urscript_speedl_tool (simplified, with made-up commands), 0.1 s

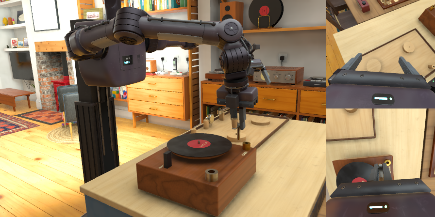R 222 275 852, 12 98 17, 80 1 -59, 12. L 433 232 1340, 21 76 -61, -95 0 -32, 110. Base. Camera 1202, -1 24 97, 100 5 0

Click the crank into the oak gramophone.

right: speedl(in_tool([-0.039, 0.055, -0.016, 0.00, 0.00, 0.00]), a=5)
right: rq_move(255)
left: speedl(in_tool([0.000, 0.000, 0.000, 0.00, 0.00, 0.00]), a=5)
left: rq_move(0)
set_base([0.000, 0.000, 0.00])
